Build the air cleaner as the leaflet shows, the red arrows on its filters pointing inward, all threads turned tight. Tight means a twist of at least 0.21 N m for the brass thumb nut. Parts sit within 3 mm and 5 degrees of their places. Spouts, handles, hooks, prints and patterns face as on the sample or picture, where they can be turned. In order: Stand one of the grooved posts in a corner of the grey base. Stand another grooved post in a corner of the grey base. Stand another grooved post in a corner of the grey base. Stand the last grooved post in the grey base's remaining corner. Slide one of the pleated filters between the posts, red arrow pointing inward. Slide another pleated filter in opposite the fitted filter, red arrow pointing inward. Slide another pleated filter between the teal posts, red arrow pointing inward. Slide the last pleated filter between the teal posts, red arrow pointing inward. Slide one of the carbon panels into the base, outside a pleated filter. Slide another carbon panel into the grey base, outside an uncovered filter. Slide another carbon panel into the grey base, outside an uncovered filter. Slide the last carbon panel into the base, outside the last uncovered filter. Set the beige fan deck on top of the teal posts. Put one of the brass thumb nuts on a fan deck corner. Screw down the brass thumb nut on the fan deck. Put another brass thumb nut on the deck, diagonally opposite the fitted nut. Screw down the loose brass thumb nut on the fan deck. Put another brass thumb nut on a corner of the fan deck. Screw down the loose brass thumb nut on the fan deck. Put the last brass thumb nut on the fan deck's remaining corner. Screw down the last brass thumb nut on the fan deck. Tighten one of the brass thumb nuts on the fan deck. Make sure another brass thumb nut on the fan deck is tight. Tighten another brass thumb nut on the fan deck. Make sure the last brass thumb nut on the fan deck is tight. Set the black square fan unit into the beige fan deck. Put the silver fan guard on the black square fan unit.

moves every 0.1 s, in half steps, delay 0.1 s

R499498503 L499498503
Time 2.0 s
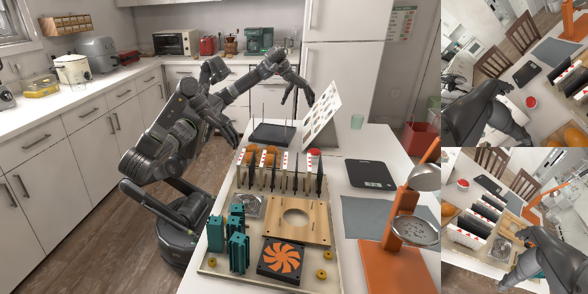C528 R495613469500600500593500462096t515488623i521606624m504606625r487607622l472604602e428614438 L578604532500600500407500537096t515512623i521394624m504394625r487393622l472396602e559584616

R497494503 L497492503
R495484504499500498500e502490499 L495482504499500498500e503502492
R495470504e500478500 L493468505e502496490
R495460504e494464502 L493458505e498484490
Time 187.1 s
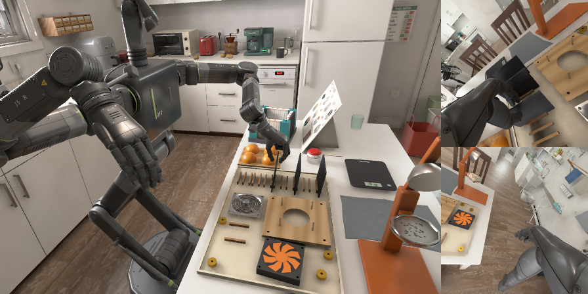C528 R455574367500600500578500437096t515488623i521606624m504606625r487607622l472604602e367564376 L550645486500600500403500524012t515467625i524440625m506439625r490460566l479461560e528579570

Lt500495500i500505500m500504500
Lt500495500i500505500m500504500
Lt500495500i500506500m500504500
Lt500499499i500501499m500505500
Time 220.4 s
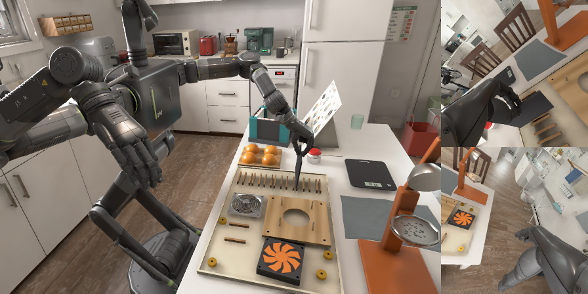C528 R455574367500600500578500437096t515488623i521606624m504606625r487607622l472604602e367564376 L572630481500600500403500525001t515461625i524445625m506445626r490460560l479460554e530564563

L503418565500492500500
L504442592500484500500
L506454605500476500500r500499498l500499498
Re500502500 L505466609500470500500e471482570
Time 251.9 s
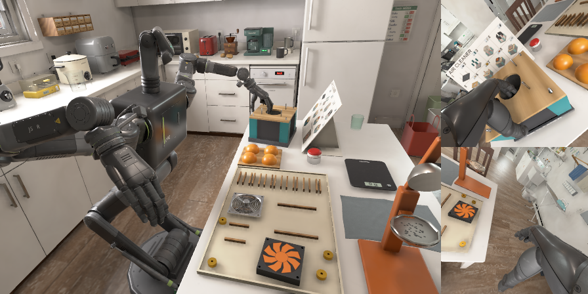C528 R454597368500600500578500437096t515488623i521606624m504606625r487607622l472604602e360569389 L550639608502600501410502543076t515499625i524408626m506408626r490459563l478460557e454574627

Lr500500502
Lr500500502l500500502
L502494498
L500476498r500500502l501500501
L500456498
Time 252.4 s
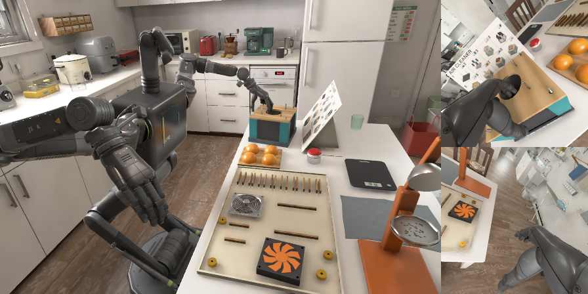C528 R454597368500600500578500437096t515488623i521606624m504606625r487607622l472604602e360569389 L550637608502600501410502543076t515499625i524408626m506408626r490459565l478461559e454574627

L500440498
L502438498
L502460498
L502486498
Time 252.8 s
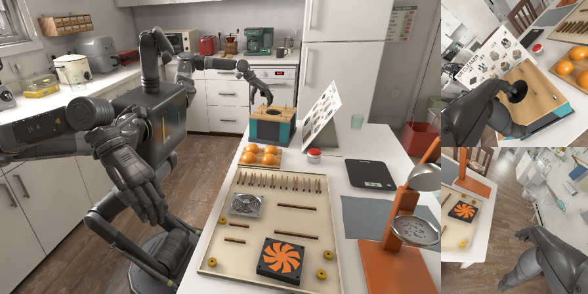C528 R454597368500600500578500437096t515488623i521606624m504606625r487607622l472604602e360569389 L550627608502600501410502543076t515499625i524408626m506408626r490459566l479461559e452572627

L502498498500500502500
hold
hold
L501496496i499499500
L502478486500502500500t500495500i499505500m500505500
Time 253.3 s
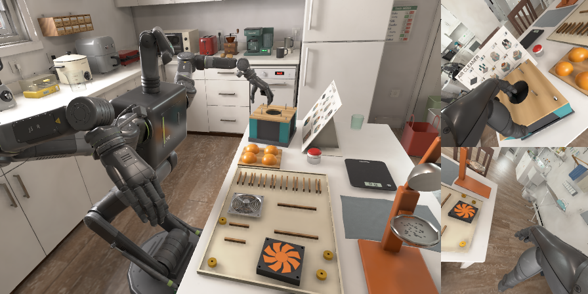C528 R454597368500600500578500437096t515488623i521606624m504606625r487607622l472604602e360569389 L550627608502600501410501543076t515499625i524408626m506408626r490459566l479461560e452572627

L501460470t500489500i500510500m500511500
L501464437500506500500t500489500i500510500m500512500
L500482405500510500500t500490500i500510500m500512500
L500500386500516500500t500491500i500509500m500506500
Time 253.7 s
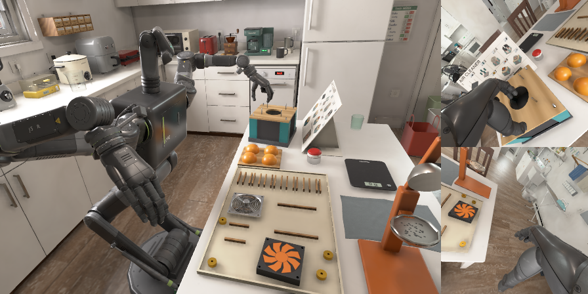C528 R454597368500600500578500437096t515488623i521606624m504606625r487607622l472604602e360569389 L550621599502600501411501546056t515489625i524418626m506419626r490459566l479461560e454571627

L496510382500518500500t500498500i500505500m500505500
L494516383500522500500t500498500i500504500
L490518383500524502500m500502499
L488518382500524502500t501489498i500507499m500506498r500500498l500500499
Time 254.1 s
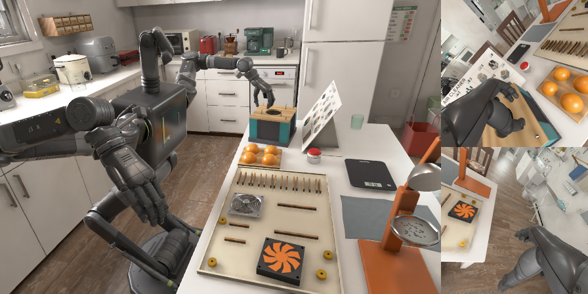C528 R454597368500600500578500437096t515488623i521606624m504606625r487607622l472604602e360569389 L549623576502600501418501557044t515484625i524425626m506425626r490459566l479461560e463573627

L486520382500524500500t500499500i500501500m500501500r500501500l500501500
L484520383500524500500t500499500i500499500m500499500l500500501
L481520385500524500500i500497500r500500501l500500501
L479520387500524500500t500501500
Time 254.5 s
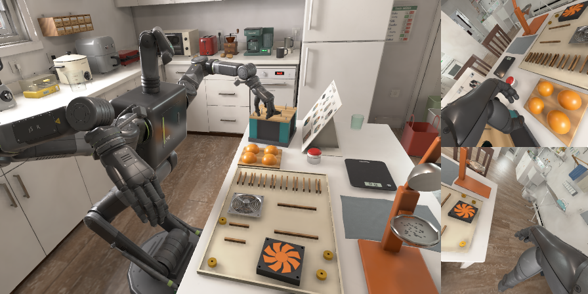C528 R454597368500600500578500437096t515488623i521606624m504606625r487607622l472604602e360569389 L546627552501600501429500570038t515480624i524427626m506427625r490460566l479461560e478583625

L477520386500524500500m500499500
L473520386500524502500
L471520387500524502500e598582440
L471520389500524500500
